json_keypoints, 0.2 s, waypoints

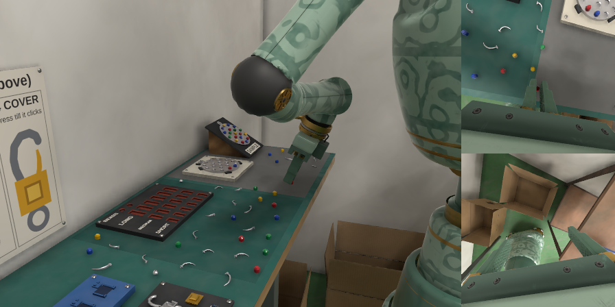R 479 -268 153, 0 0 -100, 0 -100 0, 110. L 232 313 46, 22 30 -93, 81 -59 0, 8. Base. Camera -585 639 392, 93 -21 -31, -22 -97 -1
{"right": {"points": [478.6, -267.6, 273.4, 478.6, -202.5, 153.4, 478.6, -332.5, 153.4]}, "left": {"points": [205.4, 276.4, 156.8, 243.4, 304.6, 45.6, 220.4, 321.3, 45.6]}, "base": [0.0, 0.0, 0.000]}

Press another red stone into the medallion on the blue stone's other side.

{"right": {"points": [479.0, -267.4, 273.1, 479.0, -202.4, 153.1, 479.0, -332.4, 153.1]}, "left": {"points": [246.0, 293.4, 167.9, 280.6, 324.0, 56.7, 264.3, 335.8, 56.7]}, "base": [-0.1, 0.0, 0.001]}
